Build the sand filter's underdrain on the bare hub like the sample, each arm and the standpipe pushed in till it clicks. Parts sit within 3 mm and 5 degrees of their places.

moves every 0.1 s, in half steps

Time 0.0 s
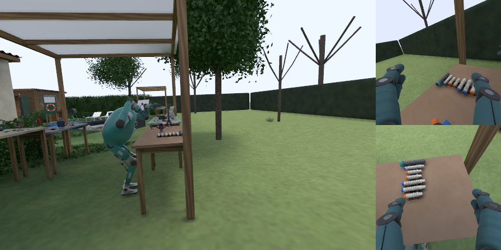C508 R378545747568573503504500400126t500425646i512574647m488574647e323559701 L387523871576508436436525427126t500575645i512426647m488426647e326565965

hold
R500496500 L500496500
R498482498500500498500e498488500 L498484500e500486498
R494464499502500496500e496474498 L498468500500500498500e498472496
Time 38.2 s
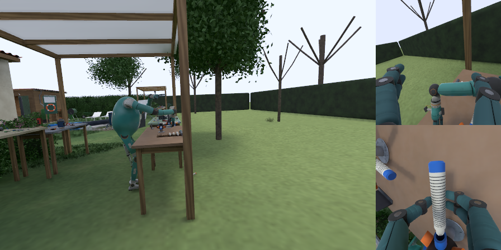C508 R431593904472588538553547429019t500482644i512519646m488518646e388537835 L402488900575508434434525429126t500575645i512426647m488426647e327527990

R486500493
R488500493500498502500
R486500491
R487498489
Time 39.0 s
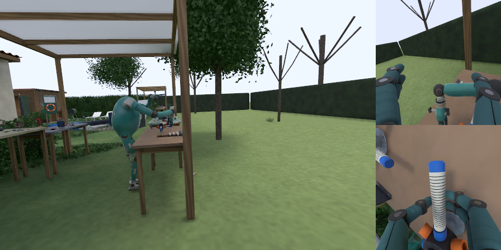C508 R424592900471588538554548430019t500482644i512519646m488518646e386546826 L402488900575508434434525429126t500575645i512426647m488426647e327527990

R487504489498498502500
R483506487
R481506485496498506500t500533481m500472487
R479506483
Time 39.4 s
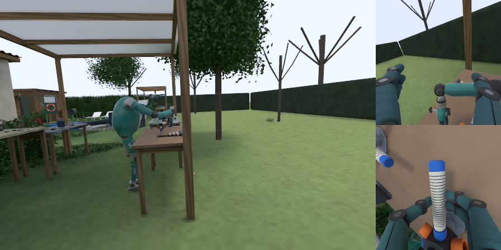C508 R424593899471588538553548430019t500482644i512519646m488518646e386547825 L402488900575508434434525429126t500575645i512426647m488426647e327527991

R479506483
hold
hold
hold
R488504491498498504500
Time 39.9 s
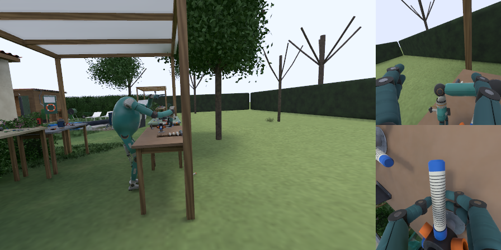C508 R424593899471588538553548430019t500482644i512519646m488518646e386547825 L402489900575508434434525429126t500575645i512426647m488426647e327528990

R498502498498498502500
R502500500500500500500
R506498504
hold
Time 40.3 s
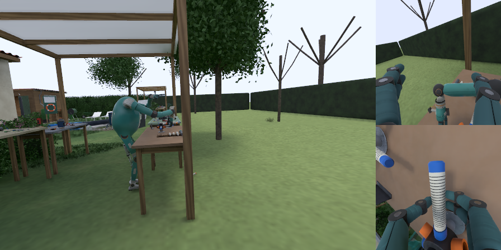C508 R424593900470588538553548430019t500482644i512518646m488518646e386546827 L401488900575508434434525429126t500575645i512426647m488426647e327528990

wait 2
R506498502t500526487i500479491m500478491
Rt500509497i500492498m500492498
R506496502t500499500i500501500m500501500
R508496502t500498500i500502500m500502500
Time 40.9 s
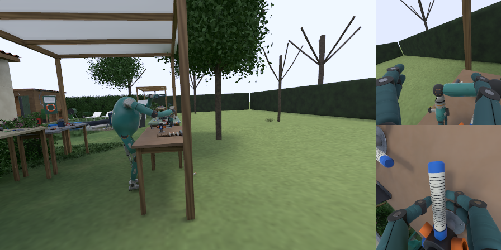C508 R424592900470588537553548430022t500480645i512519646m488519647e386545827 L401488900575507434434525429126t500575645i512426647m488426647e327527990

R508494502t500497500i500503500m500503500
R506490498500500498500i500503500m500503500
R507480490t500498500
R511470483502500498500i500502500m500503500
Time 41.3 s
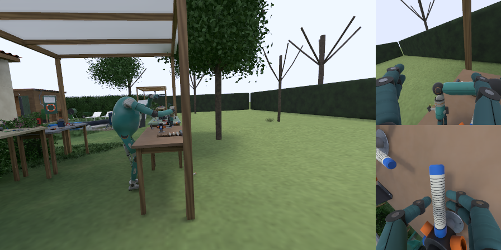C508 R425591900471588537554547430028t500477645i512522646m488522647e387544827 L402488900575508434434525429126t500575645i512426647m488426647e327527990

R515472475511500491500t500498500i500502500e504506456
R514484469517500483500
R514494459523498473500t500498501
R515498449528496463500
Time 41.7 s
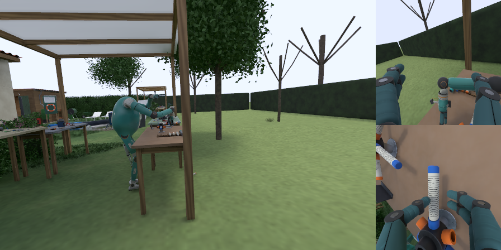C508 R429586893482586547560548436032t500475645i512524647m488525647e386549814 L402488900575508434434525429126t500575645i512426647m488426647e327527990

R515498437529496453500
R516500429525494447500
R514502419515492445500
R511504408507490444500
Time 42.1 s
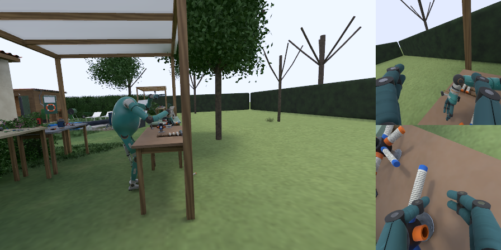C508 R433585880506579561576536445033t500474646i512525647m488525647e376561792 L402488900575508434434525429126t500575645i512426647m488426647e327527990

R507504400497490444500
R504506394489490445500
R500506388479490449500
R496506384471488452500
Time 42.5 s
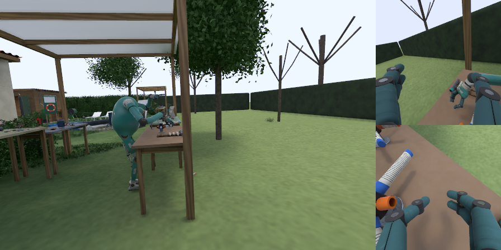C508 R435586858534573560587500451033t500474646i512525647m488525647e362563770 L402488900575508434434525429126t500575645i512426647m488426647e327527990

R490506381464488456500
R488506379458488462500
R486508381454486467500
R486508385451486473500
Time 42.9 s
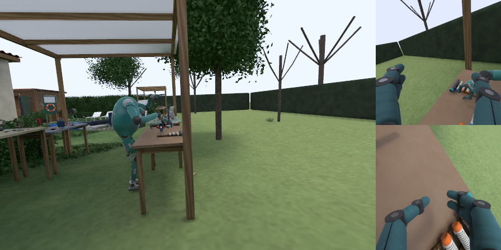C508 R433588829554574541584456467033t500474646i512525647m488525647e350556752 L402488900575508434434525429126t500575645i512426647m488426647e327527990

R486510389447484479500
R488510397447484487500
R491512409450484493500e492436460
R496512424458486500500
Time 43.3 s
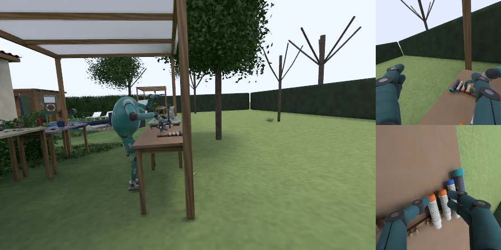C508 R431590807560578519580440498033t500474646i512525647m488525647e345543740 L402488900575508434434525429126t500575645i512426647m488426647e327527990

R501516442470488502500
R502518458482492503500
R501514478490496501500
hold
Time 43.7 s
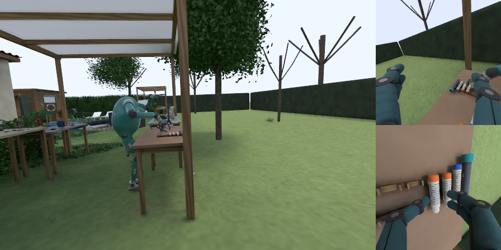C508 R431594797558581510580441512033t500474646i512525647m488525647e345537738 L402488900575508434434525429126t500575645i512426647m488426647e327527990

hold
hold
hold
R506510500
R510520501
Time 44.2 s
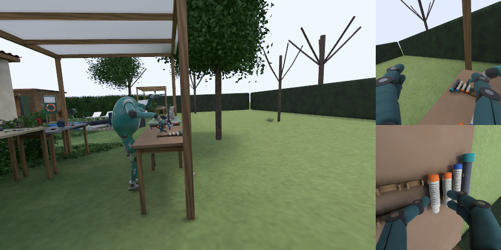C508 R431595797558581509580441513033t500474646i512525647m488525647e345538738 L402488900575508434434525429126t500575645i512426647m488426647e327527990

R514530501500502500500
R516534499
R516534499
R514528501
